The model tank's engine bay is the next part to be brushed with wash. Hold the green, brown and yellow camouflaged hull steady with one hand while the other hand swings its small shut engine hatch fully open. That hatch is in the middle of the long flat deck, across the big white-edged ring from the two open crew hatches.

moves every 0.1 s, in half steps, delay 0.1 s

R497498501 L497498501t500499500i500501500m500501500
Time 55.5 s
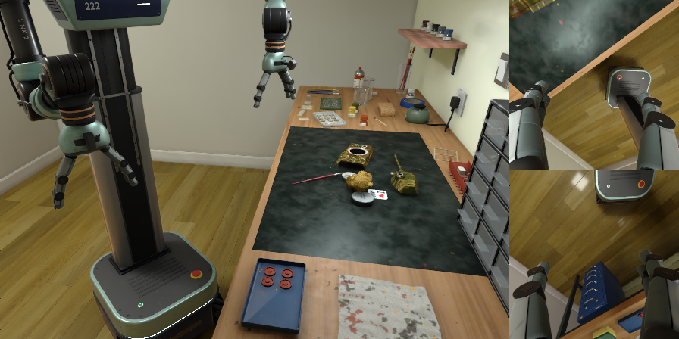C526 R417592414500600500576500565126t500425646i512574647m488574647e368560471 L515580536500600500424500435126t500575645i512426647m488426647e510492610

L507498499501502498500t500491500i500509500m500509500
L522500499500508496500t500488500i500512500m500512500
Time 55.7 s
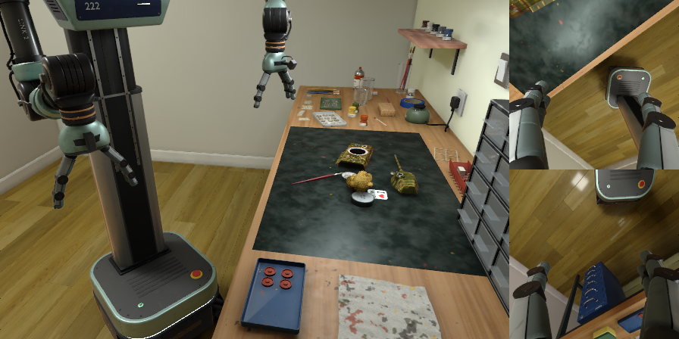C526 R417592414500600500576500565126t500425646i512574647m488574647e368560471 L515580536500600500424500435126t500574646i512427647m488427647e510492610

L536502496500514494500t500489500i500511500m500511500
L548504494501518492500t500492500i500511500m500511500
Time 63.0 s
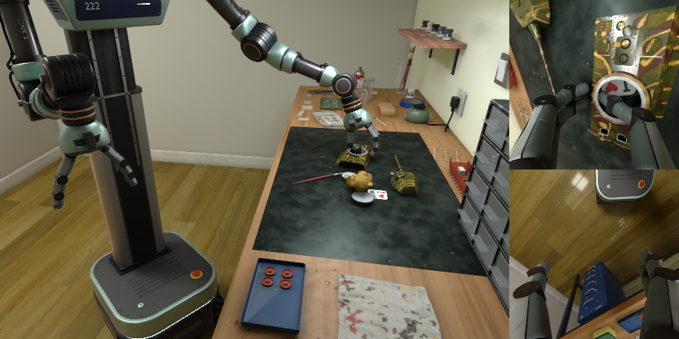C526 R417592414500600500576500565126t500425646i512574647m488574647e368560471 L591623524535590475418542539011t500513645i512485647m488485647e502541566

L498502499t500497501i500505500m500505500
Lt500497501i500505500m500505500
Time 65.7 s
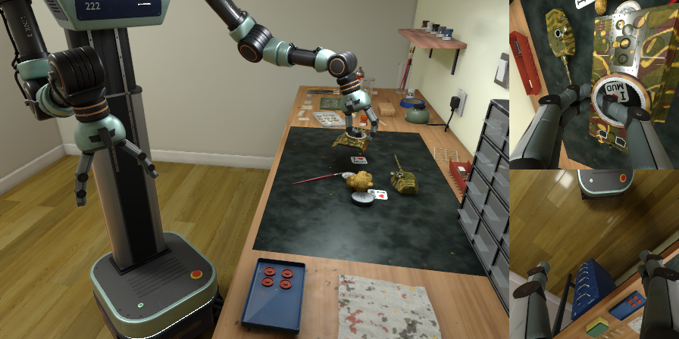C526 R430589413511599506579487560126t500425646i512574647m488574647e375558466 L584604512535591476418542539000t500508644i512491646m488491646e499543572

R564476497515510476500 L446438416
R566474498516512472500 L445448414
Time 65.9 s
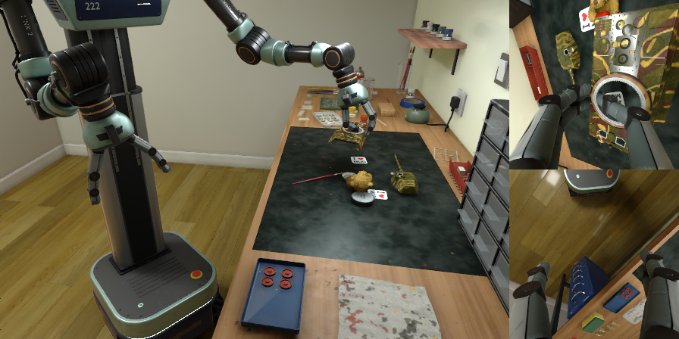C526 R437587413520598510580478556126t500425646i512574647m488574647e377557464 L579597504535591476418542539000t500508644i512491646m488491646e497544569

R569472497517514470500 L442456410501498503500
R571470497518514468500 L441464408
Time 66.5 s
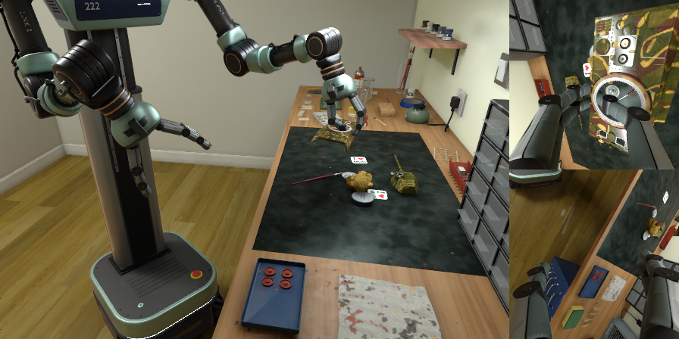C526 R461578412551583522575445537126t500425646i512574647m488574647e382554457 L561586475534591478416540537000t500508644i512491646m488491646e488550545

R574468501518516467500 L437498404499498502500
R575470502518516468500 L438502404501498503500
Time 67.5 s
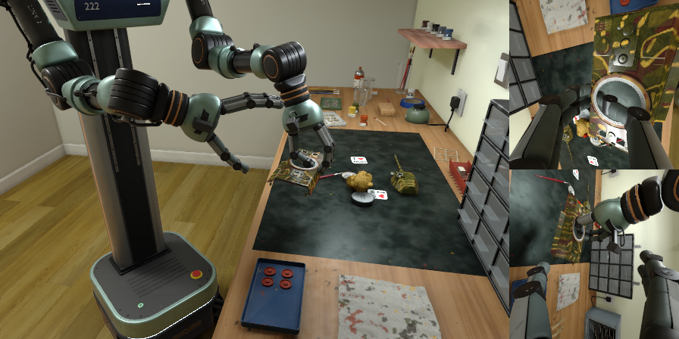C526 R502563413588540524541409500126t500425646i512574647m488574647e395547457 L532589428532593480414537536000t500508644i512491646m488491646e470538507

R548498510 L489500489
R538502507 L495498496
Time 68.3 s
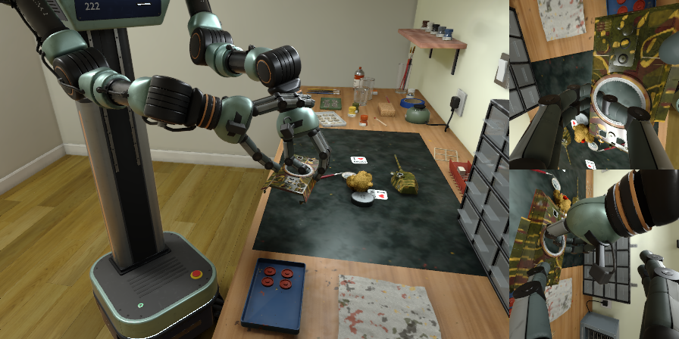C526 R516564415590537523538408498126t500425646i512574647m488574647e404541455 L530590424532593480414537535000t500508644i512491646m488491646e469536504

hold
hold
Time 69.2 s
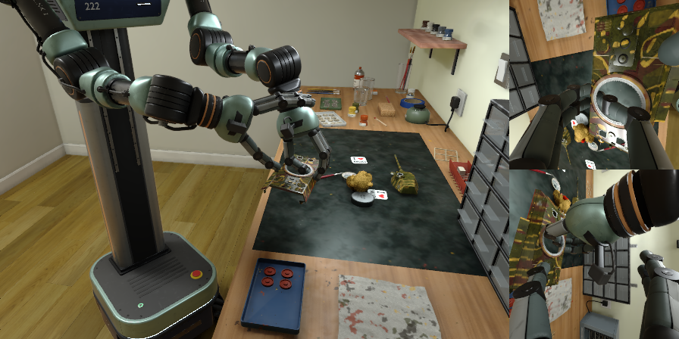C526 R516564415590537523538408498126t500425646i512574647m488574647e404542456 L530590424532593480414537535000t500508644i512491646m488491646e469536505

R499498502
R502504501
R504508500
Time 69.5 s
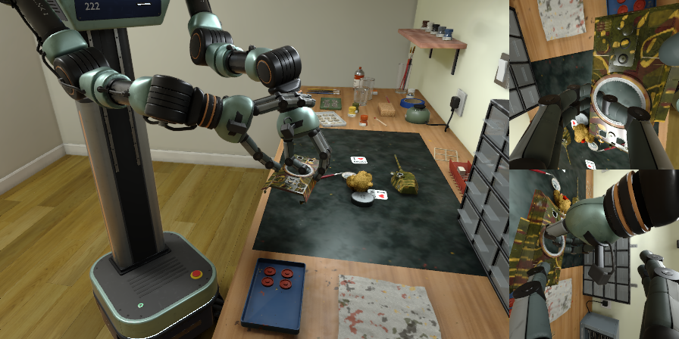C526 R516564415590537523538408498126t500425646i512574647m488574647e404541456 L530590424532593480414537535000t500508644i512491646m488491646e470536505

R505512498
R506512496
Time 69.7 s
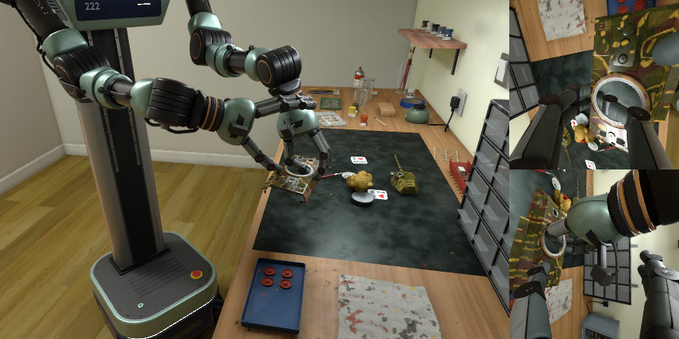C526 R517566415590537523538408498126t500425646i512574647m488574647e404541455 L530590424532593480414537535000t500508644i512491646m488491646e470536505

R503512497
R503508499
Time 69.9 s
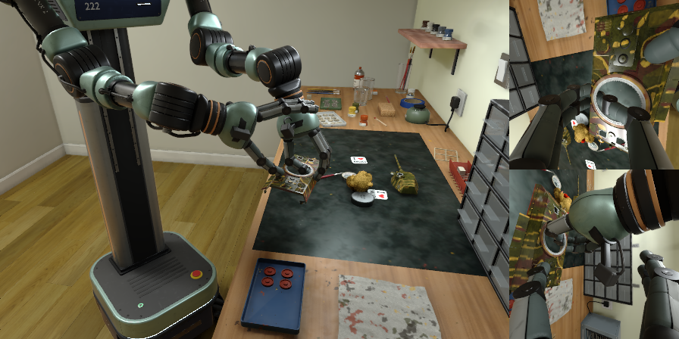C526 R518567414590537523538408498126t500425646i512574647m488574647e405540454 L530590424532593480414537535000t500508644i512491646m488491646e470536505

R507504499
R510500498
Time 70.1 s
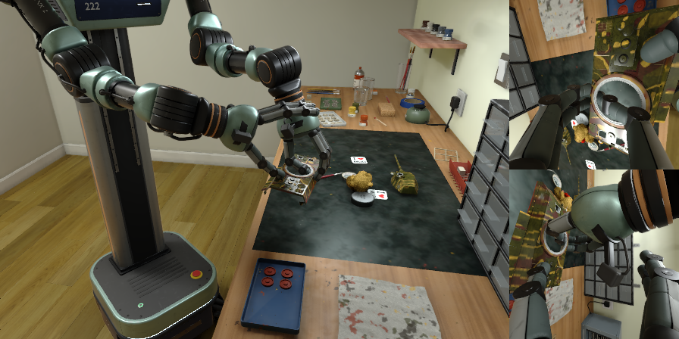C526 R518568414590537523538408498126t500425646i512574647m488574647e405539453 L530590424532593480414537535000t500508644i512491646m488491646e470536505

R509496499
R504492500
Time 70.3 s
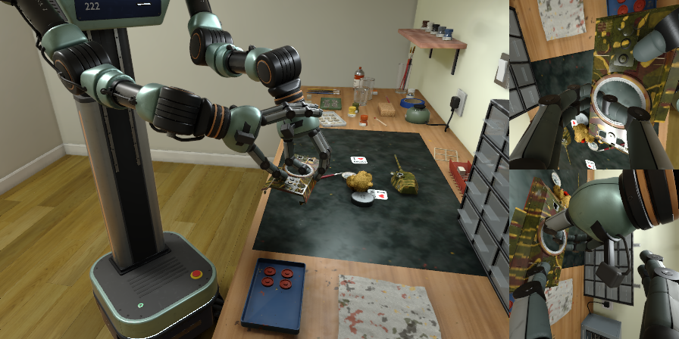C526 R519569414590537523538408498126t500425646i512574647m488574647e406538452 L530590424532592480414538535000t500508644i512491646m488491646e470536505

R503486499
R502484501
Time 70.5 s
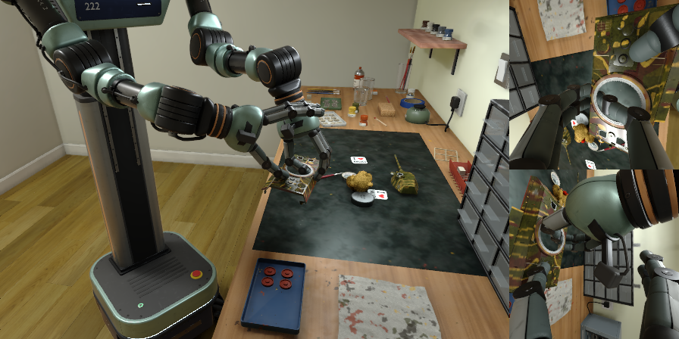C526 R520568413590537523538408498126t500425646i512574647m488574647e407537452 L530590424532593480414537535000t500508644i512491646m488491646e470536505

R502484501
R502488501
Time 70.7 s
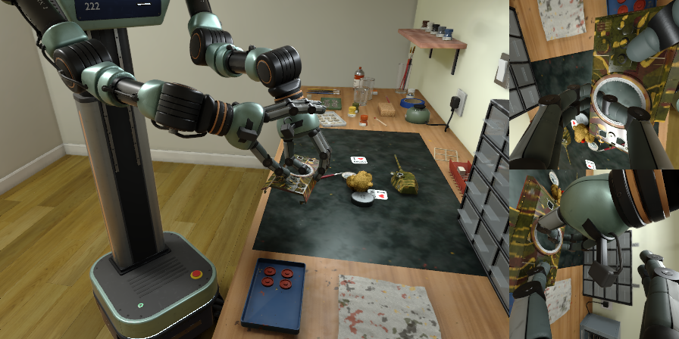C526 R520566413590537523538408498126t500425646i512574647m488574647e407537451 L530590424532593480414537535000t500508644i512491646m488491646e470536505

R494490504
R486494507
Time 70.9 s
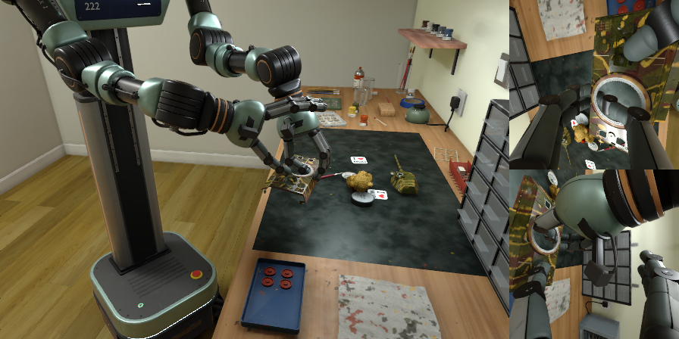C526 R521566413590537523538408498126t500425646i512574647m488574647e407536451 L530590424532593480414537535000t500508644i512491646m488491646e470536505

R483500508
R486504507
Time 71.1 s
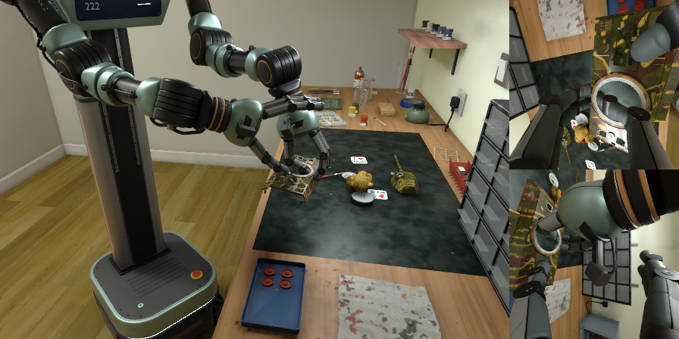C526 R519565414590537523538408498126t500425646i512574647m488574647e406538452 L530590424532593480414537535000t500508644i512491646m488491646e470536505

R491508505
R495508502
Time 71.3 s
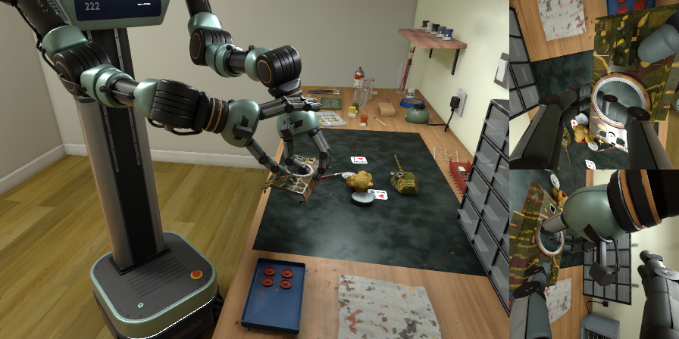C526 R518566414590537523538408498126t500425646i512574647m488574647e406539453 L530590424532593480414537535000t500508644i512491646m488491646e470536505

R497504501
hold
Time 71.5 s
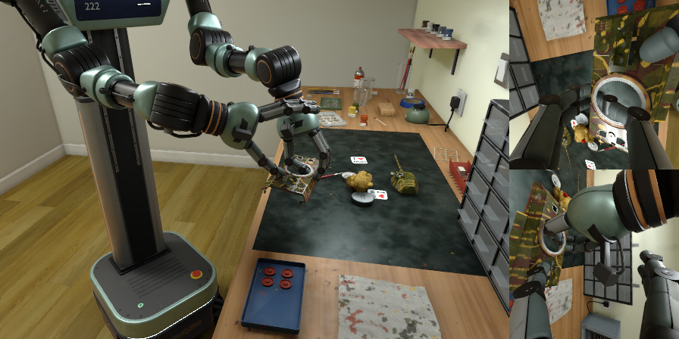C526 R518567414590537523538408498126t500425646i512574647m488574647e405539453 L530590424532593480414537535000t500508644i512491646m488491646e470536505

R499498502
hold
hold
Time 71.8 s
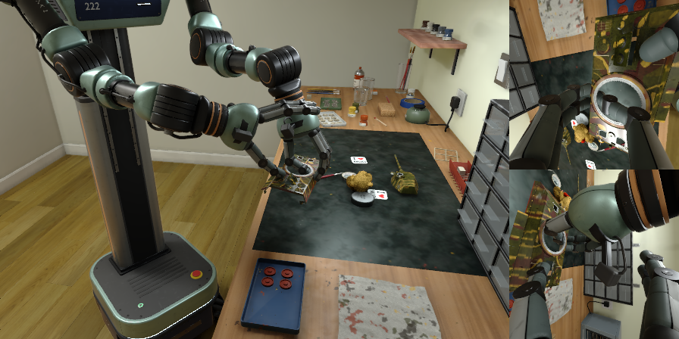C526 R518568414590537523538408498126t500425646i512574647m488574647e405539453 L530590424532593480414537535000t500508644i512491646m488491646e470536505

R502500501
R507502499
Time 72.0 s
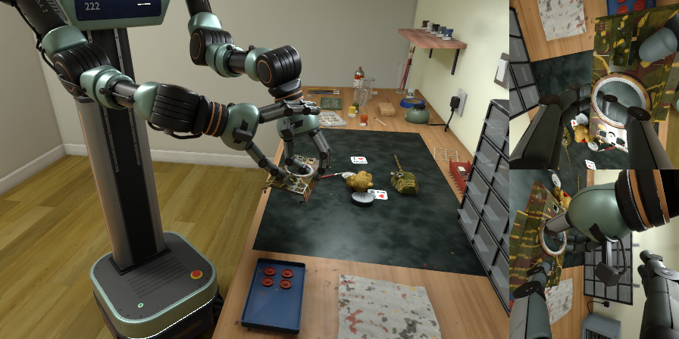C526 R518568414590537523538408498126t500425646i512574647m488574647e405539453 L530590424532593480414537535000t500508644i512491646m488491646e470536505

R507498499
R507490499
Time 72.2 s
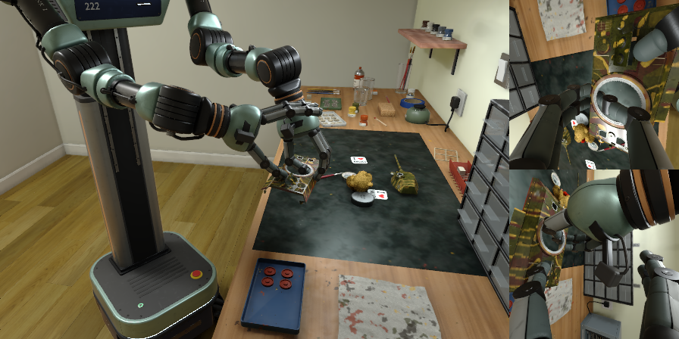C526 R519568413590537523538408498126t500425646i512574647m488574647e406538452 L530590424532593480414537535000t500508644i512491646m488491646e470536505

R507486499
R507486499
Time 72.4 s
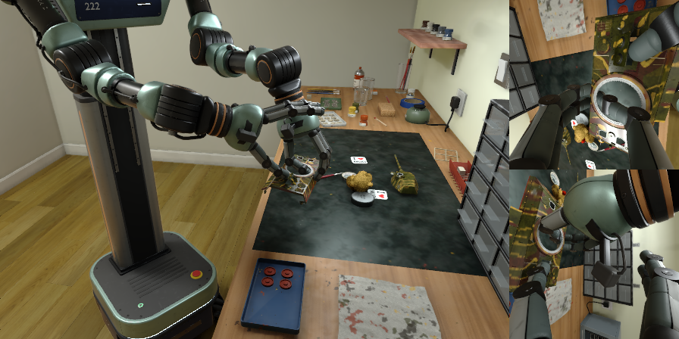C526 R520567413590537523538408498126t500425646i512574647m488574647e407537452 L530590424532593480414537535000t500508644i512491646m488491646e470536505

R507488499
R510488498
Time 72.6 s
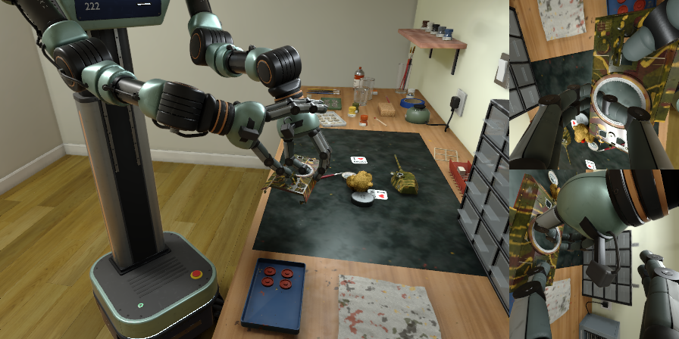C526 R521566413590537523538408498126t500425646i512574647m488574647e407536451 L530590424532593480414537535000t500508644i512491646m488491646e470536505

R510490498
R510492498
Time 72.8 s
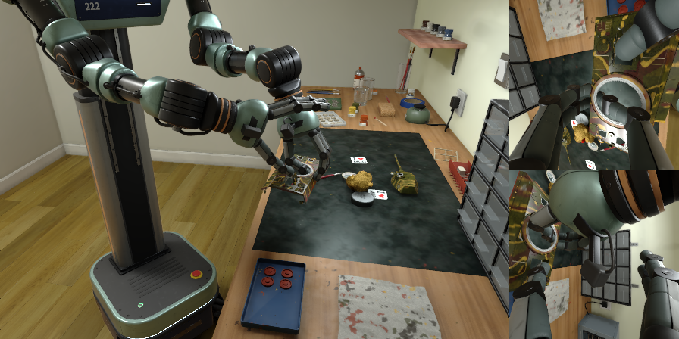C526 R523565412590537523538408498126t500425646i512574647m488574647e408534450 L530590424532593480414537535000t500508644i512491646m488491646e470536505

R510496498
R507502499
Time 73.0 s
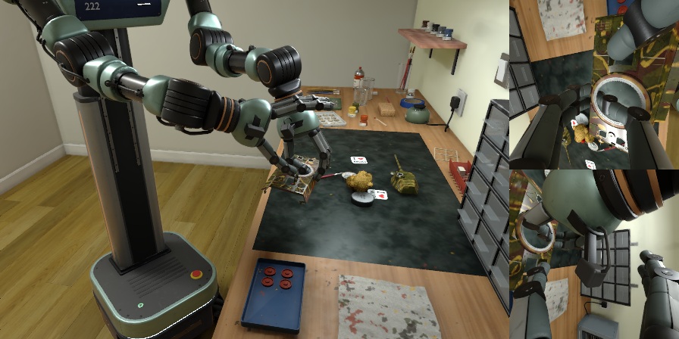C526 R524565412590537523538408498126t500425646i512574647m488574647e409533449 L530590424532593480414537535000t500508644i512491646m488491646e470536505

R505504498
R503504499
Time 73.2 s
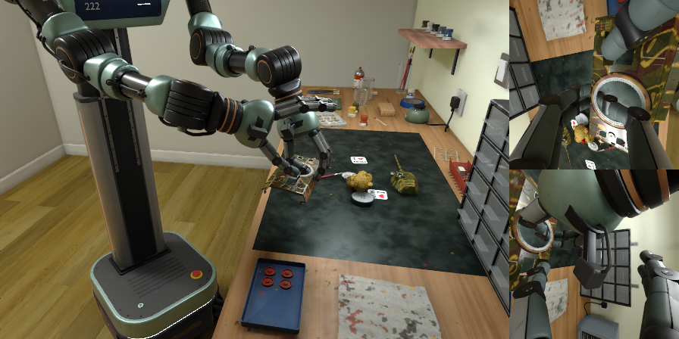C526 R525565411590537523538408498126t500425646i512574647m488574647e410531448 L530590424532593480414537535000t500508644i512491646m488491646e470536505

R497500503
R486496507
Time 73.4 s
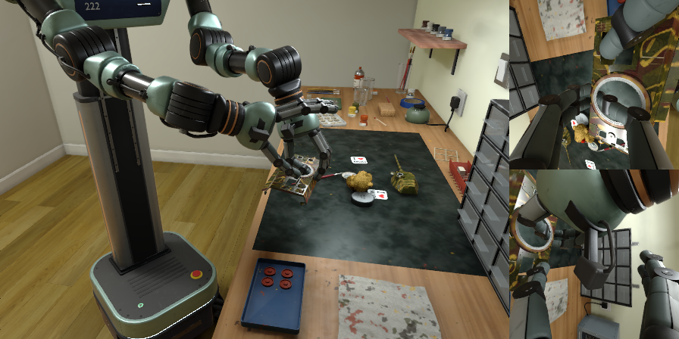C526 R525566411590537523538408498126t500425645i512574647m488574647e411529447 L530591424532593480414537535000t500508644i512491646m488491646e470536505

R472490514
R461486516
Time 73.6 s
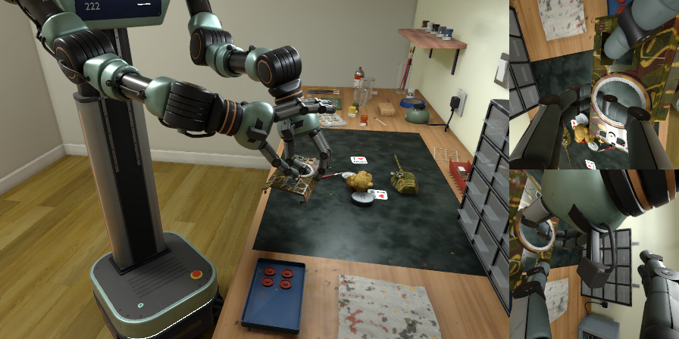C526 R524566411590537523538408498126t500425645i512574647m488574647e410531448 L530590424532593480414537535000t500508644i512491646m488491646e470536505

R455482509
R457482499
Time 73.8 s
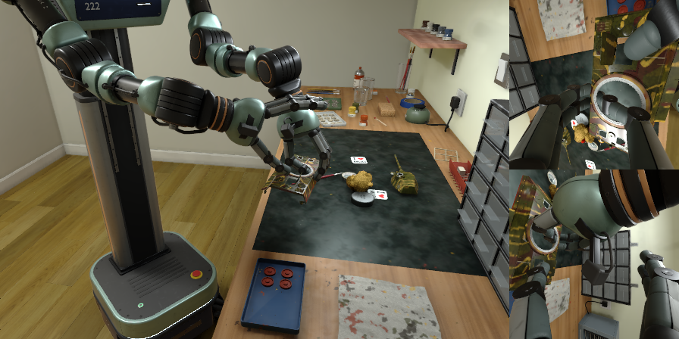C526 R520565413590537523538408498126t500425645i512574647m488574647e407536451 L530590424532593480414537535000t500508644i512491646m488491646e469536505

R467486495
R480492496
